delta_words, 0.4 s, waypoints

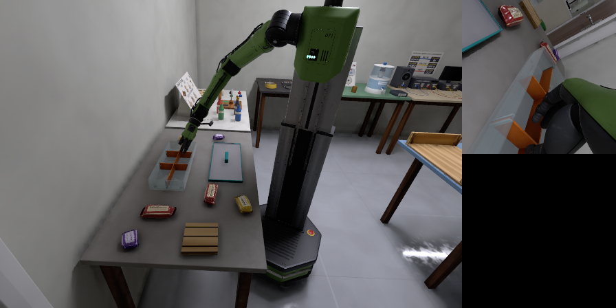R -221 618 1034, -43 90 -3, -8 -7 -99, 31, tips 15 24 124, 23 70 125, 6 70 125, -10 40 66. Base. Camera 1433, 2 53 85, 100 -5 0

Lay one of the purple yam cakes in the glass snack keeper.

R up 37 away 2 tipaway 13 cw 8 tipright 2 open 34t500482500i500517500m500516500r500500500 B500500500
